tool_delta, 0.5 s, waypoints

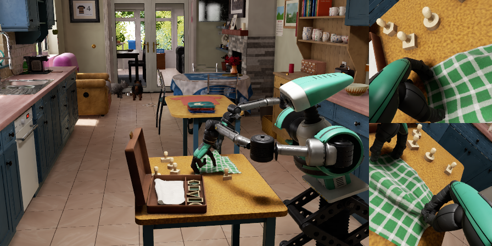R 169 644 2059, 2 100 -10, -97 -1 -25, 0, tips 15 41 124, 24 47 125, 6 52 125, -10 43 56, -22 42 51. L 101 684 1870, 33 93 13, 94 -34 8, 71, tips 15 -3 125, 23 -90 125, 6 -90 125, -10 -40 66, -21 -39 60. Base. Camera 714, 0 24 97, 100 0 0

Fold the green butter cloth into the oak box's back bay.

R500501500t501512495i498495498m500494497r500500500l500500500 L502495497500500500495t500495500i500505500m500504501r500500500l500500500 B500500500
